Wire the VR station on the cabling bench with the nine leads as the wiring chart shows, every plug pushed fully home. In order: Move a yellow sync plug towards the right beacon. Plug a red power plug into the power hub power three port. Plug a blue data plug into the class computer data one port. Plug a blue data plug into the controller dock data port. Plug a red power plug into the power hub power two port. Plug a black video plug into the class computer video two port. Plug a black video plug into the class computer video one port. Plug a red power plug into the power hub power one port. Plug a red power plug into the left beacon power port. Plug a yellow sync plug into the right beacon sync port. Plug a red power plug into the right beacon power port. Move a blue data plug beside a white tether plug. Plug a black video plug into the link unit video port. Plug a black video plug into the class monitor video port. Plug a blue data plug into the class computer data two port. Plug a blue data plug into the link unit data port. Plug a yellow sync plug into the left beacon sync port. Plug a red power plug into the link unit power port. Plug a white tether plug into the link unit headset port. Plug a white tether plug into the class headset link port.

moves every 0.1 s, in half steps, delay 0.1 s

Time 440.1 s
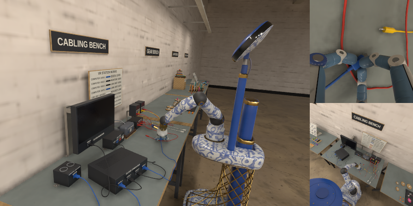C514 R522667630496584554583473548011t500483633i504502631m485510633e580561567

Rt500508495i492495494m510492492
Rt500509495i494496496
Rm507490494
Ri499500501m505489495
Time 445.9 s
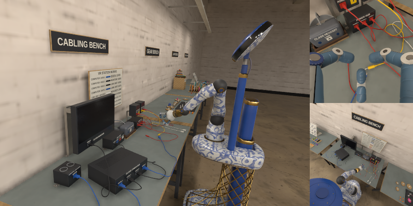C514 R523625641436548560575555536030t500478633i520512632m480511633e612538572

R493498501503500500500e496502501
R483494502507500499500e486502505
R473492506513500496500e475500511
R464490508517500495500e468498521
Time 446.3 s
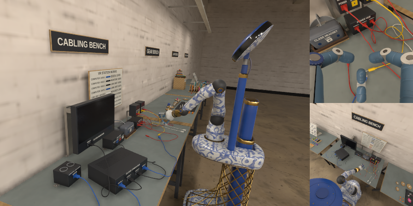C514 R520624641436546562576553538030t500478633i520512632m480511633e611539572

R461490511519502494500e463498528
R465490512520506490500e460498533
R471492515521512484500e457496542
R479496516517516477500e458496549
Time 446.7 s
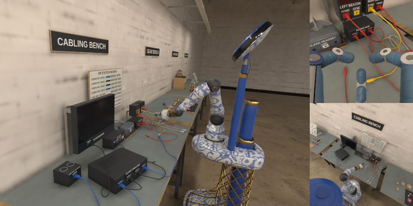C514 R513622644442540571580542542030t500478633i520512632m480511633e603538577

R492502512512518468500e463496552
R504508504503520462500e467496556
R516512494494520454500e474494558
R524514481484516450500e481494557
